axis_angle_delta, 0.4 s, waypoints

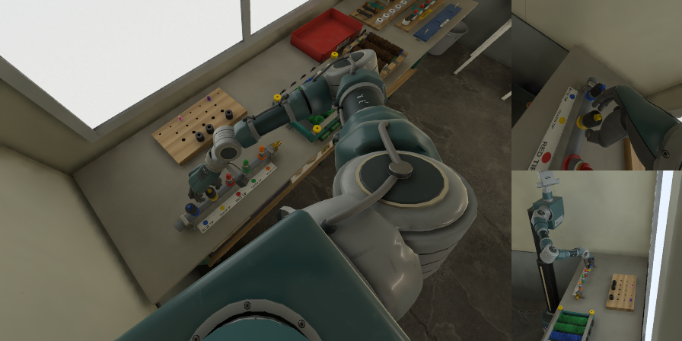R 361 -27 109, 2 0 -100, 1 100 0, 45, tips 15 17 124, 24 77 126, 6 77 125, -10 41 66, -21 40 59. Base. Head -34 66. Camera 102 -38 753, 33 -23 -91, -57 -82 0

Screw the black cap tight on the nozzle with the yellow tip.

position: 0.0 0.0 0.0; rotation: -0.01 0.01 1.00 41.1; gripper: 4.5; thumb: 0.0 0.0 0.0; index: 0.0 0.1 0.0; middle: 0.0 0.0 0.0; little: 0.0 -0.1 0.1
base: 0.0 0.0 0.0
